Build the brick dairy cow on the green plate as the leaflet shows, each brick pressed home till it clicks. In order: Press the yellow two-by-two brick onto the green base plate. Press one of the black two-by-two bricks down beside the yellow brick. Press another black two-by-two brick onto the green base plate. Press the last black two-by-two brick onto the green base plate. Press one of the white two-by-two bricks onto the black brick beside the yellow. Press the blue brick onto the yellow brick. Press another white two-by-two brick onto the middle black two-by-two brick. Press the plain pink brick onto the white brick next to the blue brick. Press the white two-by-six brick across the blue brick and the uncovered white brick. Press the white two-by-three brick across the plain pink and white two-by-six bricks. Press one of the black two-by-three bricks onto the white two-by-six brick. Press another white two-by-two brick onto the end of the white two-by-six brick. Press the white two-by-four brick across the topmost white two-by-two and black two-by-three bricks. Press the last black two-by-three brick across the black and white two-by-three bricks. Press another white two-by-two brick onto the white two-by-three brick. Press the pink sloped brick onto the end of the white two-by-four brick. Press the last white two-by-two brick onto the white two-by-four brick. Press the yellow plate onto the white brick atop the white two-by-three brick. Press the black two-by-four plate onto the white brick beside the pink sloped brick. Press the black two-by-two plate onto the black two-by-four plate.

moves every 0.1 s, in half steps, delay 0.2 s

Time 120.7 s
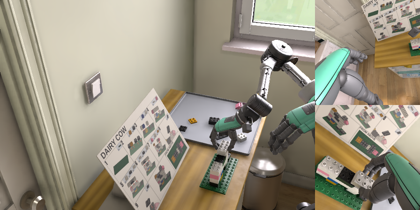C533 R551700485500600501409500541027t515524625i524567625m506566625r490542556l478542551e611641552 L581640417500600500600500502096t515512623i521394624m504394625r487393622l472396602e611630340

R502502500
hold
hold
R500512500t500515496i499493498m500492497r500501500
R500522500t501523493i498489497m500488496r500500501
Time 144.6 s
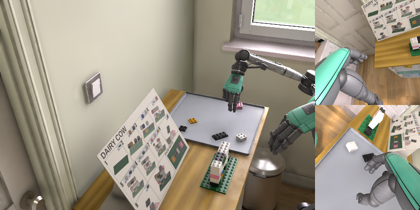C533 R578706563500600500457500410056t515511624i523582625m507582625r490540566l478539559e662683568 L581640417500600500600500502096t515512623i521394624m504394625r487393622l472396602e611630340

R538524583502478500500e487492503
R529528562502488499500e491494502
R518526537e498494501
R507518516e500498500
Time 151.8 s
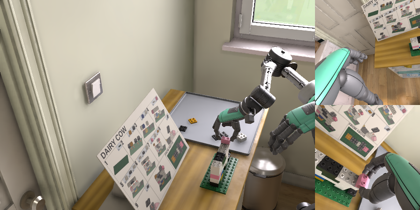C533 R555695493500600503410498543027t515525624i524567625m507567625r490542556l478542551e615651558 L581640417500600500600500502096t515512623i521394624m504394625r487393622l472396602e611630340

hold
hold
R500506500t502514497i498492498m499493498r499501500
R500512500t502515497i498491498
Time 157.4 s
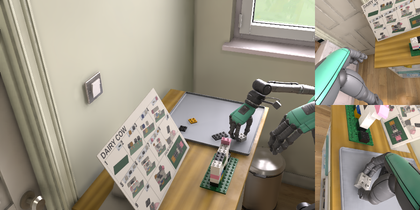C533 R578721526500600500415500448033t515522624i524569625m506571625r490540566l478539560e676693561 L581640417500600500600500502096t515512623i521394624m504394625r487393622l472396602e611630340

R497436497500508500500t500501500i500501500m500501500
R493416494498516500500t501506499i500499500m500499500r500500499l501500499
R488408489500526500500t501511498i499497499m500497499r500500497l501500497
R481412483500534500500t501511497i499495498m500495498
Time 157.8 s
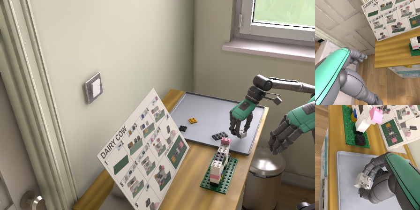C533 R578714526500600500413500450030t515523625i524568625m506568625r490540566l478539560e674692562 L581640417500600500600500502096t515512623i521394624m504394625r487393622l472396602e611630340

R471420477500538500500t501511498i499493499m500493498r500500497l501500497
R462426469500538500500r500500497
R452438458500540500500r500500497l501500498
R448450449500540500500r500500497l500500498
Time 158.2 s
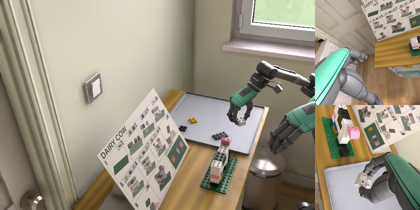C533 R574696523500600500405500470027t515526624i523568625m506568625r490540563l479539557e663686567 L581640417500600500600500502096t515512623i521394624m504394625r487393622l472396602e611630340

R446464440498540500500
R448474432498538500500r500501497l500500498
R452480425500540500500
R457484422500540500500
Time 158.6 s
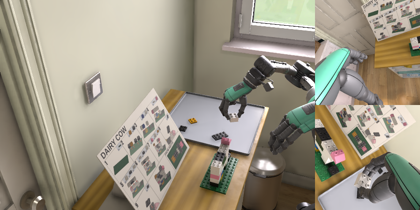C533 R564686513500600500400500497027t515525625i523567626m507567625r490540560l479539554e644671569 L581640417500600500600500502096t515512623i521394624m504394625r487393622l472396602e611630340

R463492420500540500500t500512497r500501498l500501499e396428451
R470506419500538500500
R476530427500532500500
R485550441500524502500r500501499l500501499
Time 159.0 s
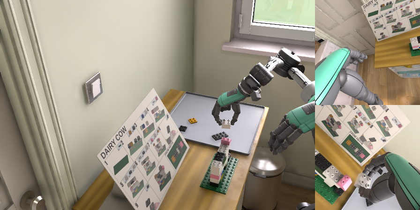C533 R555683498501600501403501525027t515525625i523567626m507567625r490541558l479540552e623654563 L581640417500600500600500502096t515512623i521394624m504394625r487393622l472396602e611630340

R491554467500514502500
R499544487
R500524498498502500500
R502508500
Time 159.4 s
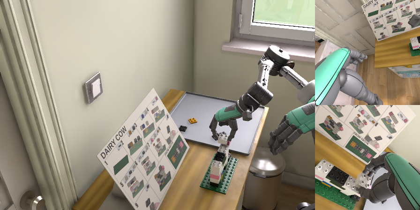C533 R551691486501600501409500542027t515525624i523567626m507568625r490542556l478541551e610648554 L581640417500600500600500502096t515512623i521394624m504394625r487393622l472396602e611630340

hold
hold
R505500503501502502500
R509502504503506505500
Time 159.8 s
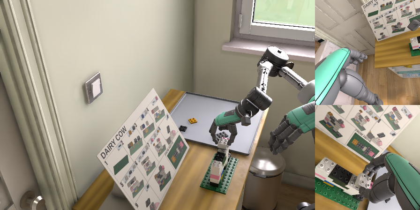C533 R551694486501600500410501543027t515525624i523567626m507568625r490542556l478541551e609649554 L581640417500600500600500502096t515512623i521394624m504394625r487393622l472396602e611630340

R509504504
R504504501
R500506500
R500508500
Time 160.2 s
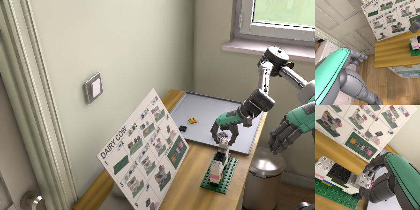C533 R552695487499600502411498545027t515525624i523567626m507568625r490542556l478541551e609649554 L581640417500600500600500502096t515512623i521394624m504394625r487393622l472396602e611630340

hold
hold
hold
R500498500
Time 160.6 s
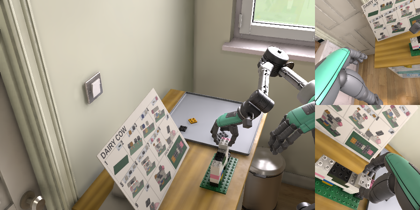C533 R552696487499600501411498545027t514525624i523567626m507568625r490542556l478541551e609649554 L581640417500600500600500502096t515512623i521394624m504394625r487393622l472396602e611630340

R500496500t502511497r499501500l500501500
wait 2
R500502500
R500506500
hold
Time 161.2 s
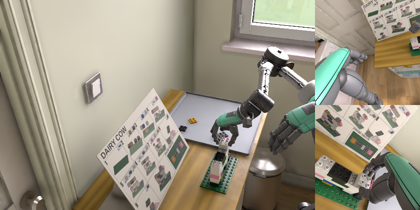C533 R552695487499600501411498545027t515525624i524567626m507567625r490543556l478542551e609649554 L581640417500600500600500502096t515512623i521394624m504394625r487393622l472396602e611630340

hold
R502510500t502514497i499493498m499493498
R502518500t502522494i499489497m499489496
R500524500t503525492i499488496m499488495
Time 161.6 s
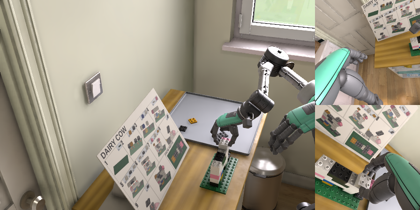C533 R552696487499600501411498545027t515525624i524567626m507567625r490543556l478542551e609649554 L581640417500600500600500502096t515512623i521394624m504394625r487393622l472396602e611630340

R500526500e494514501
Rm500489496
Rt503525492
hold
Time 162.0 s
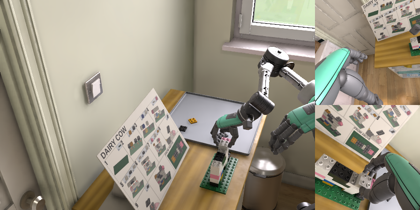C533 R552697487498600501411497545026t514526624i524566625m506567624r490543556l478542551e609650554 L582640417500600500600500502096t515512623i521394624m504394625r487393622l472396602e611630340

hold
R500512500t502519495i499491498m500491498
R500502500t501506499i500497500m500497500
R500502500t500499500i500501500m499500500
R500500500t500499500m500501500
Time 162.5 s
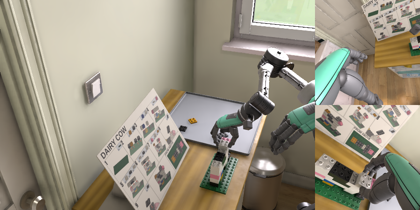C533 R552697487498600501411497545026t514526624i524567625m507567624r490543556l478542551e609650554 L582640417500600500600500502096t515512623i521394624m504394625r487393622l472396602e611630340

R502492500t500499500i500502500m500502500
R502480500t500498500i500502500m500502500
R499468504t500495500i500506500m500506500r500499501l500499501
R498462508t500489500i500511500m500511500r500499504l500500503
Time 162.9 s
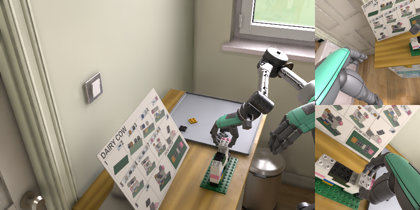C533 R552697487499600502411498545031t515524624i524569625m506569625r490543556l478542551e609650554 L581640417500600500600500502096t515512623i521394624m504394625r487393622l472396602e611630340

R497466514t500485500i500515500m500515500l500499504
R496474516r500499507l501498506
R497488512i500506500
Rt501498500r500499504l501500502
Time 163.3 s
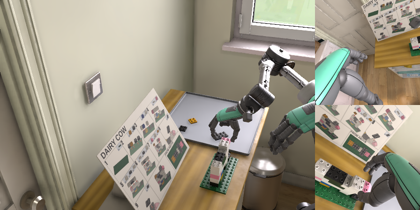C533 R552690488499600501411498545053t514513624i524580625m506581625r490542559l478541554e611648554 L581640417500600500600500502096t515512623i521394624m504394625r487393622l472396602e611630340

Rl501500502
Rr500500501
Rr500500501
hold
Ri499502500
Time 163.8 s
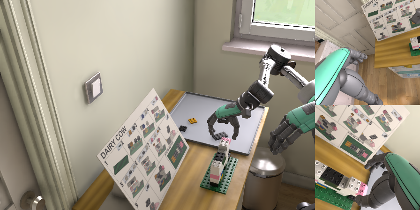C533 R551688490499600501411498545064t515507624i524586625m506586625r490540566l479539559e612648555 L581640417500600500600500502096t515512623i521394624m504394625r487393622l472396602e611630340

Rt500495501i498507501m499489498
Rt500489501i495513501m499467480
Rt500484499i494515498m499462462
Rt500487498i494511497m500474460
Rm500492475
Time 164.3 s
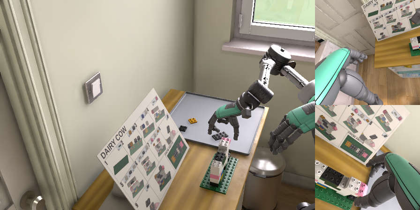C533 R551688490499600502411498545066t515498625i520598626m506560612r490540566l479539559e612648555 L581640417500600500600500502096t515512623i521394624m504394625r487393622l472396602e611630340

Rm501498491
Ri499503499m501499494
hold
hold
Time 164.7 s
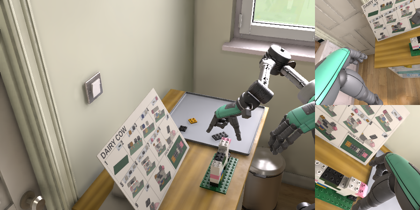C533 R551688490499600502411498545071t515488623i516603625m506544579r490540566l479539559e612648555 L581640417500600500600500502096t515512623i521394624m504394625r487393622l472396602e611630340

R497492514t500508501i500496501
R490488533500498500500t500514501i500490501
R484498560500492500500t500514499i500488501
R477514581500482500500t500512494i500487495
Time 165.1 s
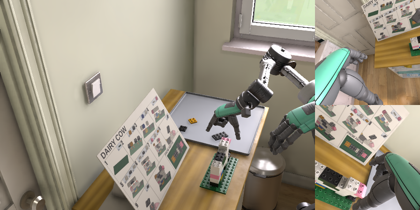C533 R551687491499600502411498545065t515493624i515602625m506544575r490540566l479539559e612648555 L581640417500600500600500502096t515512623i521394624m504394625r487393622l472396602e611630340

R473526596500474500500t500512487i499487488
R472532604500466500500t501511485i501488483
R471536606500462500500t501510497i501491497m500500498r500500499l500500499
R469536606500462500500t500500498i500501499m500500499r501500500l500499500
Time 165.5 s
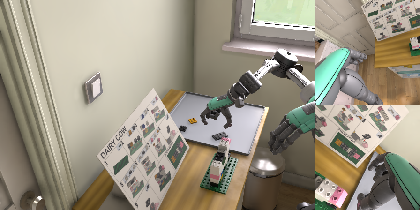C533 R546691508499600501405499532036t516512615i515582616m506544575r490540566l479539559e623656563 L581640417500600500600500502096t515512623i521394624m504394625r487393622l472396602e611630340

R470536604500462500500t499500499i500499499
R470538604500462500500t500511495i502488493m500500498r500500498l500500499
R472538604500462500500t502523493i504477490m500500497r499500497l501500497
R472536604502462500500t500497499i499504499m500500501r499500501l500500501
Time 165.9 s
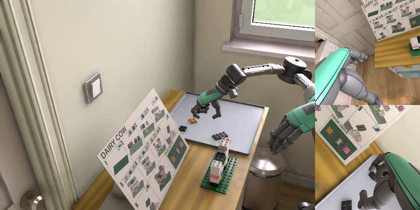C533 R540698529500600500400500505029t516516610i516577611m506544573r491540566l479539559e636667568 L581640417500600500600500502096t515512623i521394624m504394625r487393622l472396602e611630340

R470538602502462500500t500489499i498513501r500500502
R471542598502464500500l500500502
R474548586502470500500t500495499
R479554573502478500500
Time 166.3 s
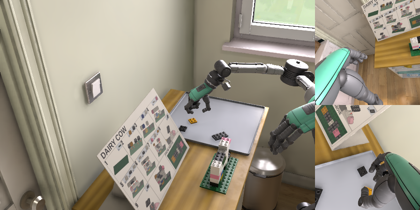C533 R534706550501600500402500479026t516519607i516576608m506544574r490540566l478539560e640671569 L581640417500600500600500502096t515512623i521394624m504394625r487393622l472396602e611630340

R487550546500486500500
R495540523
R498522508
hold
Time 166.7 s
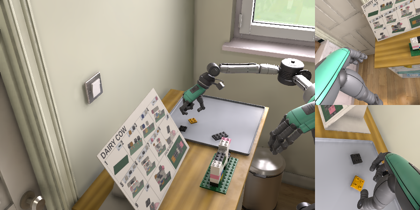C533 R530716563501600500406501466030t516516607i516578608m506544574r490540566l478539560e636669568 L581640417500600500600500502096t515512623i521394624m504394625r487393622l472396602e611630340

hold
hold
hold
R500526498501500502500t500502500i500498500
R501550496t500505500i500495500
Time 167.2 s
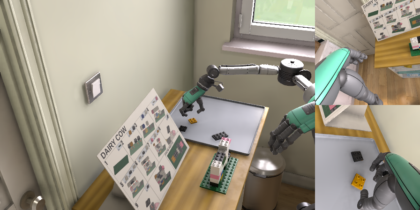C533 R530718564501600500406501466030t516516607i516578608m506544574r490540566l478539560e635669568 L581640417500600500600500502096t515512623i521394624m504394625r487393622l472396602e611630340

R503552497
R500532500t501504500i501495500
R500514500i501495500
Rt500502500i500495500
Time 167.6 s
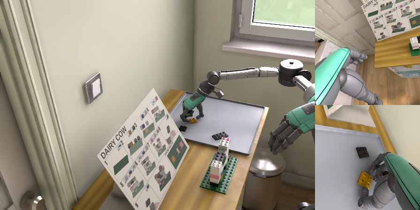C533 R530726563500600500406500466023t516521607i516574608m506544574r490540566l478539560e636670568 L581640417500600500600500502096t515512623i521394624m504394625r487393622l472396602e611630340

Ri500495500
Rt500502500i500495500
Rt501504500i501495500
Rt500501500i500499500
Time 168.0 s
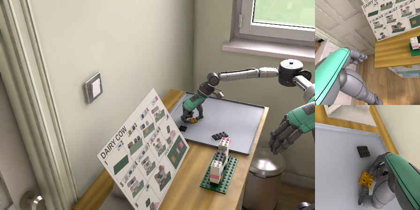C533 R530727563500600500406500466018t516523607i517568607m506544574r490540566l478539560e635670568 L581640417500600500600500502096t515512623i521394624m504394625r487393622l472396602e611630340

Rt500503499i500498499m500500498r500500498l501501498
R500500500m500500497r500500497
R500486500t501504499i501496499m500500497r500500497l501500497
R500466498i501495499m500500497r500500497l500500498
R503440486500502500500
R505426468500506498500t500503498m500500497r500500497l500500498
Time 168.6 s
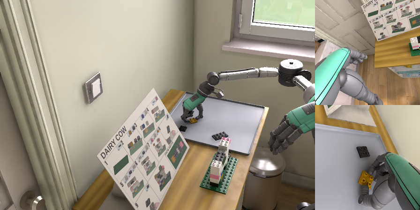C533 R530726563500600500406500466016t517525607i517567608m506544571r490540563l479539557e635670568 L581640417500600500600500502096t515512623i521394624m504394625r487393622l472396602e611630340

R508428440500512498500
R511440418499518498500t499503498m500500497r500501497l500501498
R512454402498524500500
R514464396498526500500m500501498l500501498
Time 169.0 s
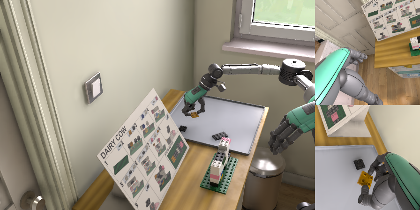C533 R531712555501600501404501471016t518525607i518567608m506544567r490540560l479540555e637669569 L581640417500600500600500502096t515512623i521394624m504394625r487393622l472396602e611630340

R512470394496528499500
R512472394497528497500m500500499r499501499
R513474392497526497500
R513474392496526499500
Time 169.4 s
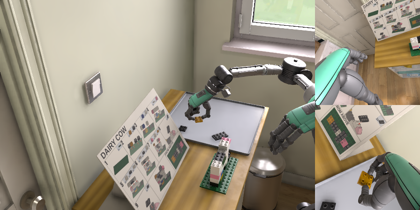C533 R534705534501600499401500490016t517525607i518567608m506545565r490541558l478541553e637668569 L581640417500600500600500502096t515512623i521394624m504394625r487393622l472396602e611630340

R515472393496528499500
R515472393496528499500
R515472393496526499500e438446465
R513474392496526499500e434442456
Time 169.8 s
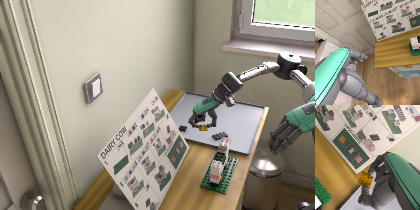C533 R537700512501600497400501509016t517525607i518567608m506544565r490542558l478541552e629660566 L581640417500600500600500502096t515512623i521394624m504394625r487393622l472396602e611630340

R513474392496528499500
R515472393496528499500
R515478393496526499500e435442427
R514486394496522501500e435458425
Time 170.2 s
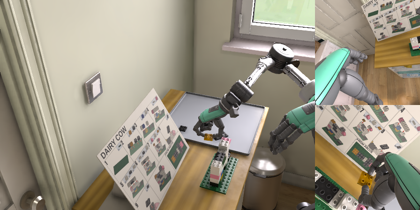C533 R539694490501600495404502527016t517525607i518567608m506544565r490542558l478541552e616647557 L581640417500600500600500502096t515512623i521394624m504394625r487393622l472396602e611630340

R512508406496516499500e440476431
R511526425498510500500
R506540456498506500500
R502536482
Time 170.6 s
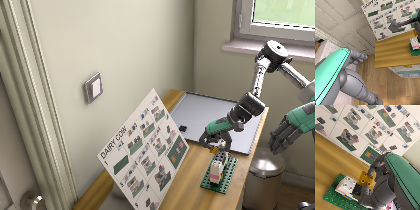C533 R542694470500600494409503541016t517525607i518567608m506544565r490542558l478541552e603638543 L581640417500600500600500502096t515512623i521394624m504394625r487393622l472396602e611629340

R500524498
R502508500500500500500
hold
R500498500
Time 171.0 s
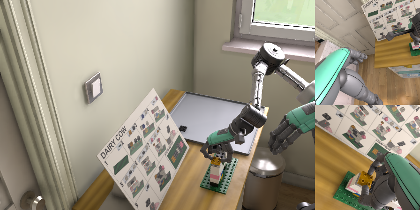C533 R542700466500600493409503542016t517525607i518567608m506544565r490542558l478541552e598638538 L581640417500600500600500502096t515512623i521394624m504394625r487393622l472396602e611630340

hold
R500500500500502502500
R502502499497504503500
R503502497498504501500
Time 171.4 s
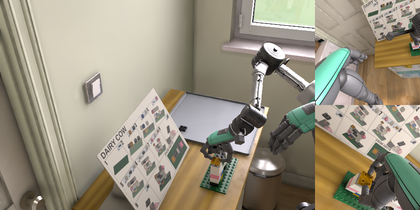C533 R542700466500600493409502542016t517525607i518567608m506544565r490542558l478541552e598638537 L581640417500600500600500502096t515512623i521394624m504394625r487393622l472396602e611630340

R500504498
R500506500
R500508500t499502499i501494497
R502506500
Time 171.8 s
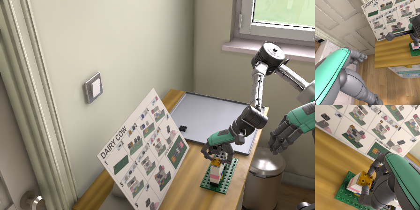C533 R542700466498600492410502544016t517525607i518567608m506544565r490542558l478541552e598638537 L581640417500600500600500502096t515512623i521394624m504394625r487393622l472396602e611630340

hold
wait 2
Rt499501500i500497499
R500500500t500501500i500499500
Rt500499500i500501500
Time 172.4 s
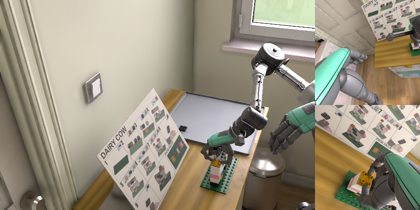C533 R542701466498600492410502544016t517525607i518567608m506544565r490542558l478541552e598638537 L581640417500600500600500502096t515512623i521394624m504394625r487393622l472396602e611630340

Rt500498500i500502500
Rt500497500i500503500
Rt500496500i500503500
Ri499504500m500499504r500499503l500500502
